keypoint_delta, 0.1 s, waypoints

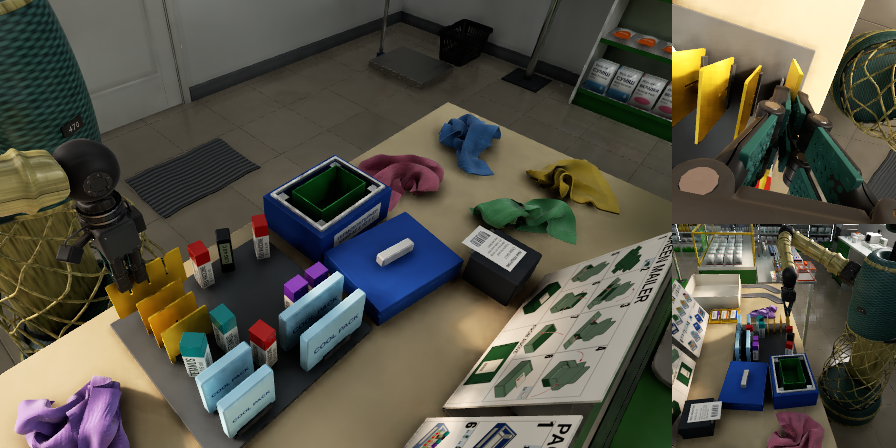R -323 628 498, 0 100 0, -71 0 70, 2. Base. Camera 756, 4 69 72, 100 -6 0

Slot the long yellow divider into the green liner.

R502430501496501502502501496 B500500500
